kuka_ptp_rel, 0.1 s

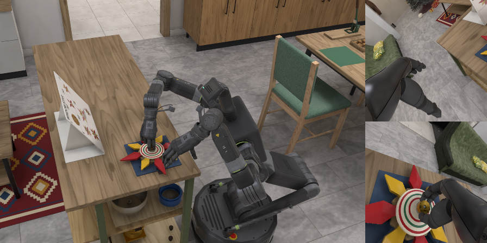R joints 124 35 -81 104 105 -65 -2, 516 -12 846, 0 1 -100, 27 96 0, 23, tips 13 26 124, 26 63 126, 6 64 125, -10 43 56, -22 42 51. L joints 164 60 -82 95 100 -110 37, 460 328 1083, 0 0 -100, -100 0 0, 96, tips 15 12 123, 21 -106 124, 4 -106 125, -13 -107 122, -28 -104 102. Torso joints 65. Base. Camera 719 1315 2103, -20 -75 -63, -98 21 5

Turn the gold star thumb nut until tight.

R: GRIP(22.1)
R: SET_thumb({thumb_x -0.3, thumb_y -3.2, thumb_z 0.5})
R: SET_index({index_x 0.8, index_y 2.7, index_z 0.5})
R: SET_middle({middle_x -0.1, middle_y 1.7, middle_z 0.4})
